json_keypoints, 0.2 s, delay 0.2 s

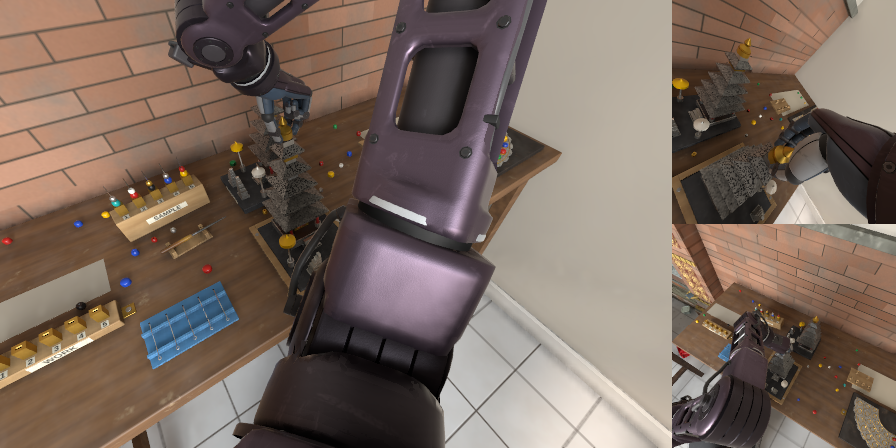R 262 -475 1060, 0 0 -100, -27 -96 0, 19, tips 11 22 105, 20 54 106, 5 54 105, -8 35 48, -18 35 43. Base. Head -75 49. Camera 70 -78 1328, 17 -64 -75, -97 -26 0
{"arm": {"points": [261.4, -474.4, 1180.3, 267.1, -455.9, 1060.2, 256.5, -493.7, 1060.3], "thumb": [11.2, 22.1, 104.9], "index": [19.7, 53.8, 105.6], "middle": [4.9, 54.2, 105.0], "ring": [-8.1, 35.0, 47.6], "little": [-18.0, 34.9, 42.6]}, "base": [0.0, 0.0, 0.000], "head": [-1.311, 0.852]}

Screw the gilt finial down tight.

{"arm": {"points": [262.7, -474.9, 1180.7, 270.7, -458.3, 1060.5, 254.6, -493.5, 1060.9], "thumb": [11.6, 21.3, 104.8], "index": [19.8, 54.7, 105.6], "middle": [4.9, 55.6, 105.2], "ring": [-8.2, 34.5, 48.2], "little": [-17.8, 35.1, 42.3]}, "base": [0.0, -0.1, 0.000]}
